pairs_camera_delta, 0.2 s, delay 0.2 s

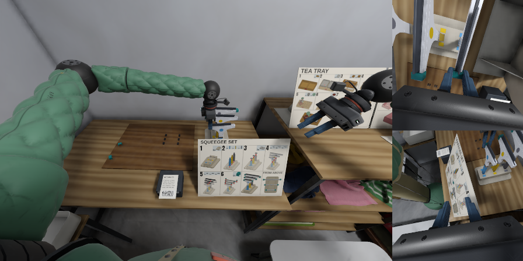R 395 -3 472, -61 57 55, 2 -68 73, 36. L 79 -28 732, 7 73 68, -2 68 -73, 22. Base. Camera 696, 0 -73 -68

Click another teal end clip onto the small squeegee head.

R: position x=+0 y=+0 z=+0 rotation rx=+0.0 ry=+0.1 rz=-0.1 | L: position x=-1 y=+7 z=+6 rotation rx=+0.0 ry=+1.4 rz=-1.6 grip=-22 | base forward=+0 left=+0 turn_left=+0.0
